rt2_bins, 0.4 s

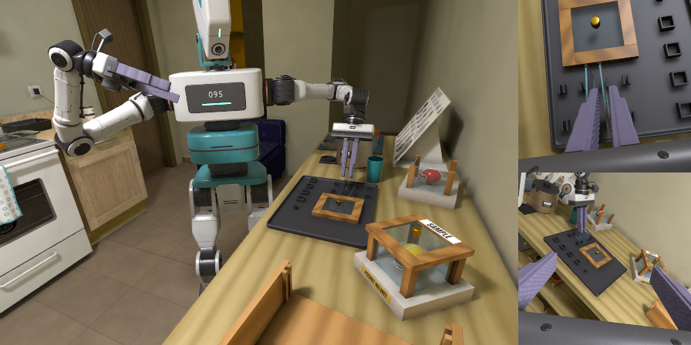R 372 -87 371, 0 92 -39, 94 14 33, 128. L 287 427 68, 42 -21 -88, -45 -89 0, 13. Base. Camera 1119 136 446, -92 0 -39, 2 100 -6

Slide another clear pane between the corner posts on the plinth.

0 128 128 128 128 128 128 0 128 128 133 128 128 128 255 128 128 128
